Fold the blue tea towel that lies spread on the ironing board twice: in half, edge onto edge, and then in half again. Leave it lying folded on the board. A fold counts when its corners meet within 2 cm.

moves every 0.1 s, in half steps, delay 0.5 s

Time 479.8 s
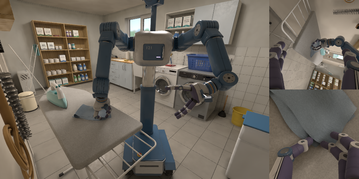C520 R452593408485593534567485572027t500489645i512545647m488522646e466476445 L543555378409540496460409499126t500576646i512426647m488426647e595474444

R499504504500518500500
R498504503500518500500
R498504503500518500500
R499504504500518500500
R499502504500516500500
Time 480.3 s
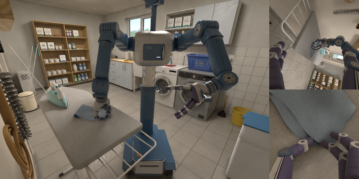C520 R452593408487593535572484568027t500489645i512545647m488522646e465476445 L543555378409541496459409499126t500576646i512426647m488426647e595474444

R499502504500516500500
R499504504500516500500
R498504506500512500500
hold
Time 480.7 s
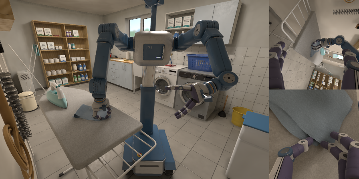C520 R452593408491593536579484559027t500490645i512545647m488522647e463477445 L543555378409541496459409499126t500576646i512426647m488426647e595474444

hold
Rm500493500
hold
hold
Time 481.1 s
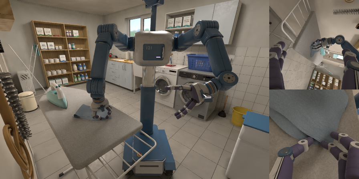C520 R452593408495593537585484550027t500490645i512545647m488522647e462478445 L543555378409541496459409499126t500576646i512426647m488426647e595474444

hold
hold
hold
hold
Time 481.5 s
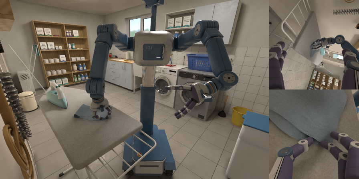C520 R452593408496593537586484549026t500489645i512545647m488520647e462478445 L543555378409541496460409499126t500576646i512426647m488426647e595474444

hold
hold
Rm500490500
hold
Rm500490499
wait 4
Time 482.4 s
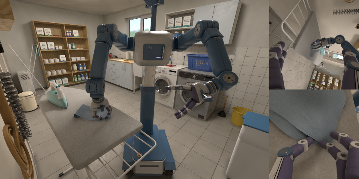C520 R452593408496593537585484549026t500488645i512545647m488517648e462478445 L543555378409540496460409499126t500576646i512426647m488426647e595474444

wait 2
R494500505
R494494505
R495490504
R498486506
R500486507
hold
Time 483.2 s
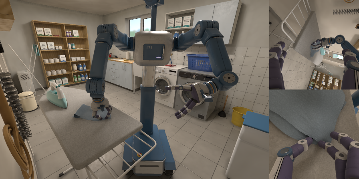C520 R453593408497593537585483549025t500488646i512545647m488516648e462478446 L543555378409540496460409499126t500576646i512426647m488426647e595474444

hold
hold
hold
hold
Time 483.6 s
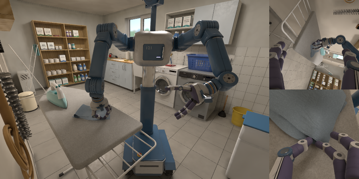C520 R452591408496593537585484549022t500488646i512545647m488509647e462476446 L543555378409541496459409499126t500576646i512426647m488426647e595474444

R489468509499506502500
R475444512496512502500
R454448517492520502500
R437470522487528501500
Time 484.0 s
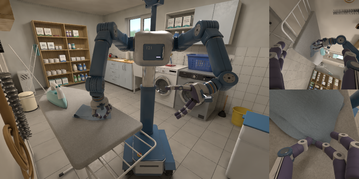C520 R452591408496593537586484549022t500488646i512545647m488509647e462476446 L543555378409541496459409499126t500576646i512426647m488426647e595474444

R425482524487534501500
R425484524487534501500
R425484524486534503500
R427484525486534503500
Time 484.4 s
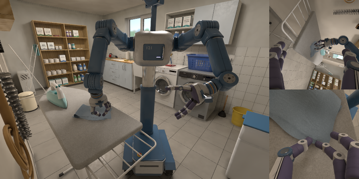C520 R449584408497593535588485545022t500488646i512545647m488509647e457468449 L543555378409540496460409499126t500576646i512426647m488426647e595474444

R425482529488536504500
R426482530489534502500
R428484528489534502500
R430484528489532502500
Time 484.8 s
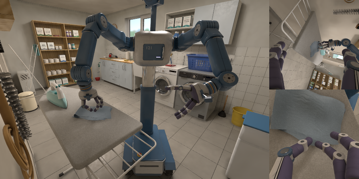C520 R436581412505596526596488525022t500488646i512545647m488509647e441464458 L543555378409541496459409499126t500576646i512426647m488426647e595474444

R455488523493520503500
R482492516498508503500
hold
hold
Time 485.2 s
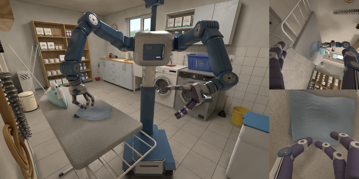C520 R421578415510598515599490502022t500488646i512545647m488509647e425463470 L543555378409540496460409499126t500576646i512426647m488426647e595474444

hold
hold
Rt500487500i500493500m500507499
Rm500508499
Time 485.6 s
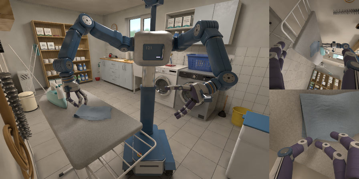C520 R414577417511599509599490490022t500488646i512545647m488509647e420463476 L543555378409541496459409499126t500576646i512426647m488426647e595474444

Rm500509500
Rm500511501
Rt500498500m500512501
Rm500512501
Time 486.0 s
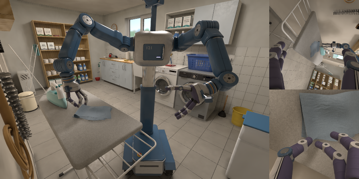C520 R414577417510599509599491491022t500488646i512544647m488509647e420463476 L543555378409541496459409499126t500576646i512426647m488426647e595474444

Rm500512500
Rm500512500
Rm500510500
hold
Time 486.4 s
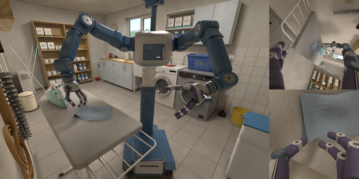C520 R414577417510599509599491491037t500475646i512538647m488519646e420463476 L543555378409541496459409499126t500576646i512426647m488426647e595474444

hold
hold
R486508510494500501500
R478522507487498501500
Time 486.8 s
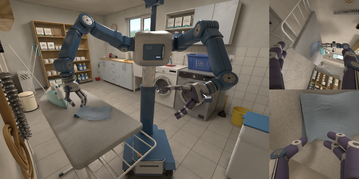C520 R414577417510599509599491491044t500475646i512538647m488533647e420463476 L543555378409541496459409499126t500576646i512426647m488426647e595474444

R474530509487498501500
R479528510489498502500
R488526511
R495522511
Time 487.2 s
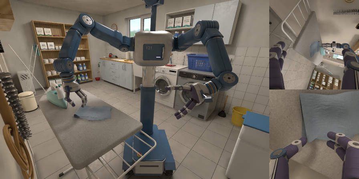C520 R414577417510599509599491491046t500474646i512538647m488538647e420464476 L543555378409541496459409499126t500576646i512426647m488426647e595474444

R498518511
R498514511499500502500
R497512512
R497510512
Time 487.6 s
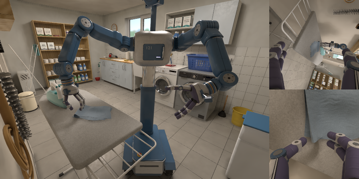C520 R410584416510600500599490494046t500474646i512538647m488538647e417468477 L543555378409541496459409499126t500576646i512426647m488426647e595474444

hold
R499498512
hold
hold
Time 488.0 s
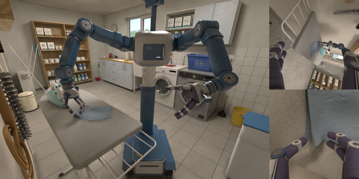C520 R410589416510600499599490494046t500474646i512538647m488538647e418470474 L543555378409541496459409499126t500576646i512426647m488426647e595474444

Rt500509500i500492500m500492500
Rt500513500i500491502m500491502
Rt500513500i500491502m500491502
Ri500491501m500491501
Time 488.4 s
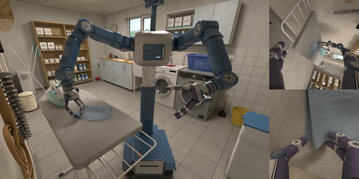C520 R410591416510600499599490494046t500474646i512538647m488538647e419471473 L543555378409541496459409499126t500576646i512426647m488426647e595474444

Rt500504500i500488500m500488500
Ri500488499m500488499
Ri500488499m500488499
Ri500488498m500488498
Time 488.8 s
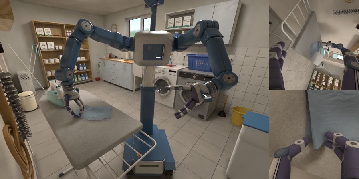C520 R410591416510600499599490494029t500485646i512531648m488531648e419471473 L543555378409541496459409499126t500576646i512426647m488426647e595474444

hold
hold
hold
hold
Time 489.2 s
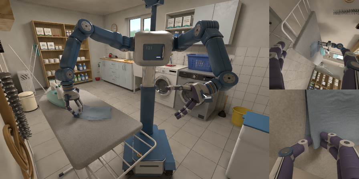C520 R410591416510600499599490494012t500489646i512518648m488518648e419471473 L543555378409541496459409499126t500576646i512426647m488426647e595474444

Rt500504499i500496499m500498500
Rt500509496i500493496m500492496
hold
hold
